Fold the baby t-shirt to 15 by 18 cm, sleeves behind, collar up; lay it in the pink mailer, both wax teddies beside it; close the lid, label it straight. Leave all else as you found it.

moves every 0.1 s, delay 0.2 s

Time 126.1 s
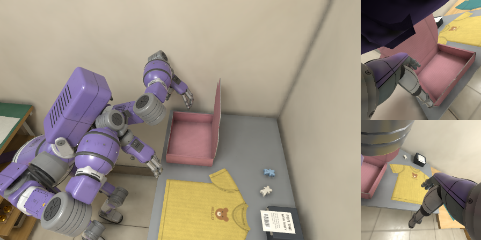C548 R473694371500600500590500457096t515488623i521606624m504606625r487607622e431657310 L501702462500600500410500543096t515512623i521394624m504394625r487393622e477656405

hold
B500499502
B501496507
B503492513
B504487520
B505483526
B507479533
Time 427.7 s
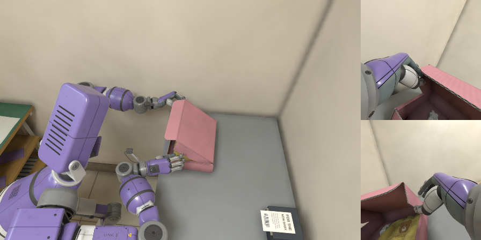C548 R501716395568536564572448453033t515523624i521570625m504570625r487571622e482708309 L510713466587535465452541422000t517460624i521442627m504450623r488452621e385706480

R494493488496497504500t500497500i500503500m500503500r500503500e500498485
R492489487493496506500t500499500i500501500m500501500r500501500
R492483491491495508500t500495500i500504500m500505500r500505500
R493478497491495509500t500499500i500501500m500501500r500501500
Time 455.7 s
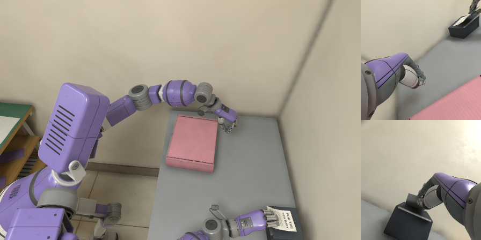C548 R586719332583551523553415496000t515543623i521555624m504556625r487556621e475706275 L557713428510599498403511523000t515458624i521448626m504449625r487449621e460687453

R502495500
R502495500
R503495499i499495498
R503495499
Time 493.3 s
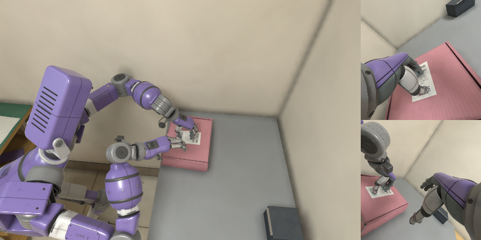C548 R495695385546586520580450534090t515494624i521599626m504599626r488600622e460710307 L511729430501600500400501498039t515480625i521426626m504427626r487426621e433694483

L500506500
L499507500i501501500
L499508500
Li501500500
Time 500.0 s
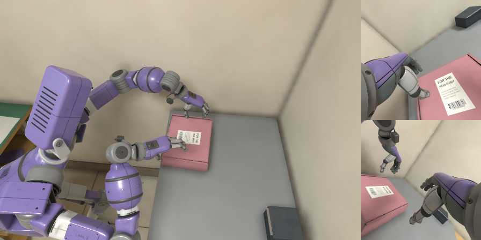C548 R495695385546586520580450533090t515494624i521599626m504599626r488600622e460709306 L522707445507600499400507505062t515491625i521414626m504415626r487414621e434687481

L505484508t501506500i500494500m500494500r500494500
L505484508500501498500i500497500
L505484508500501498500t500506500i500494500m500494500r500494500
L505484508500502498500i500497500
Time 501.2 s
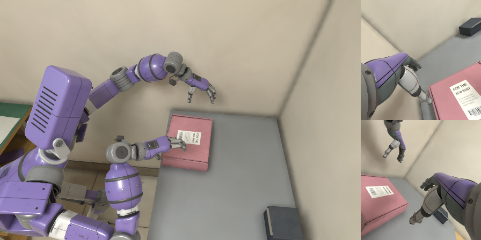C548 R495695385546586520580450534090t515494624i521599626m504599626r488600622e460709306 L528690453512599498401512509090t515506625i521401626m504401626r487401622e436681478

hold
hold
hold
hold
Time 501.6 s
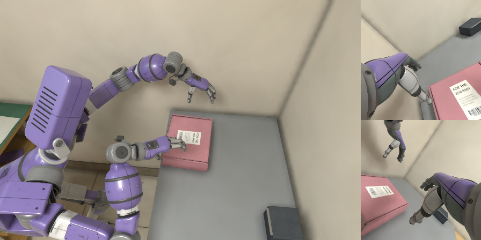C548 R495695385546586520580450534090t515494624i521599626m504599626r488600622e460709306 L527690453512599499401512509090t515506625i521401626m504401626r487401622e436681478

hold
hold
hold
hold
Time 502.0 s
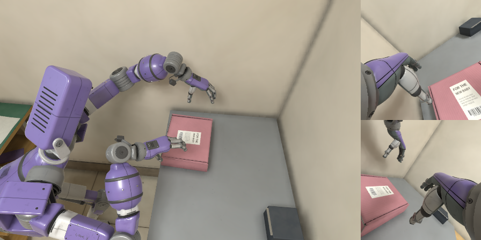C548 R495695385546586520580450534090t515494624i521599626m504599626r488600622e460709306 L527690453512599499401512509090t515506625i521401626m504401626r487401622e436681478

done
